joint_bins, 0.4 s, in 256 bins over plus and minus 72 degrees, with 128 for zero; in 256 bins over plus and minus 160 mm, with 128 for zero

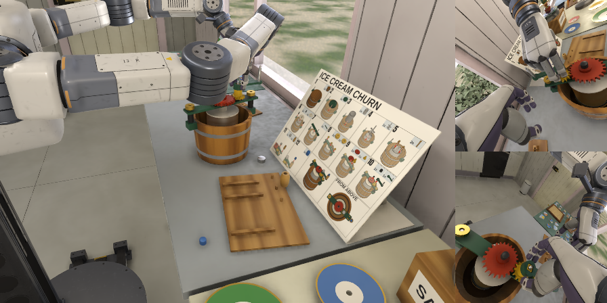R joints 86 9 -73 49 106 -80 -55, 645 16 1003, -3 -2 -100, -5 100 -2, 36, tips 15 21 125, 24 72 126, 6 73 126, -10 41 58, -22 41 53. L joints 95 28 -95 55 118 -61 -40, 711 143 1011, 0 0 -100, -49 87 0, 34, tips 15 -22 124, 24 -71 125, 6 -71 126, -10 -40 66, -22 -39 59. Torso joints 673. Base. Camera 168 -797 1341, 40 74 -53, 88 -48 0

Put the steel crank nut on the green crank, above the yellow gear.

131 128 129 127 128 125 129 101 128 128 128 128 128 128 128 128 128 128 128 131 128 127 129 128 128 128 128 128 128 128 91 128 128 128 128 128 128 128 128 128 128 128 128 128 128 128 128 128 128 128
